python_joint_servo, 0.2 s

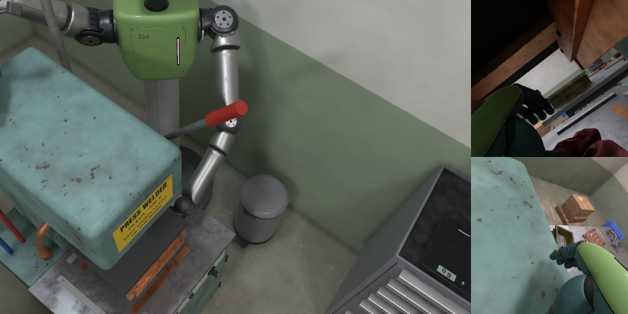R joints -19 130 52 75 113 -86 17, 509 -393 1446, 0 0 -100, 100 0 0, 96, tips 15 -12 123, 21 106 124, 4 106 125, -13 107 122, -28 104 102. L joints 58 3 -88 38 -140 -23 -154, 715 -133 871, 48 -59 -64, -41 50 -76, 52, tips 15 -13 124, 21 -80 126, 4 -80 125, -12 -80 122, -28 -82 109. Camera 1243 -21 2259, -52 17 -84, 15 98 10
right.servo_j([-0.332, 2.264, 0.911, 1.304, 1.971, -1.501, 0.290])
right.gripper.move(0.096)
right.move_thumb(0.015, -0.012, 0.123)
right.move_index(0.021, 0.106, 0.124)
right.move_middle(0.004, 0.106, 0.125)
right.move_ring(-0.013, 0.107, 0.122)
right.move_little(-0.028, 0.104, 0.102)
left.servo_j([1.020, 0.046, -1.536, 0.671, -2.445, -0.410, -2.681])
left.gripper.move(0.052)
left.move_thumb(0.015, -0.013, 0.124)
left.move_index(0.021, -0.080, 0.126)
left.move_middle(0.004, -0.080, 0.125)
left.move_ring(-0.012, -0.080, 0.122)
left.move_little(-0.028, -0.082, 0.109)

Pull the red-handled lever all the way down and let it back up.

left.servo_j([0.981, 0.168, -1.444, 0.889, -2.421, -0.343, -2.790])
left.move_index(0.021, -0.081, 0.126)
left.move_ring(-0.012, -0.081, 0.122)
